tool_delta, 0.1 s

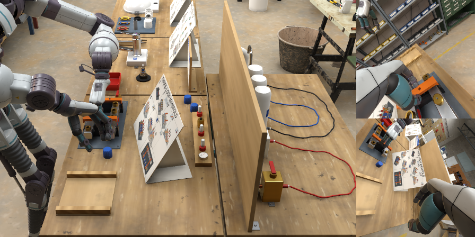R -261 850 1119, 38 88 -30, 56 4 82, 52, tips 21 22 153, 30 94 155, 6 94 155. L -345 1078 1599, 3 100 -1, 1 1 100, 18, tips 22 -39 153, 30 -78 154, 6 -78 154. Base. Camera 1185, 0 56 83, 100 -1 0

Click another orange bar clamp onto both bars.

R500500500i500500499m500500500 L500500507500499500485t501480493i500512496m500507497 B500500500
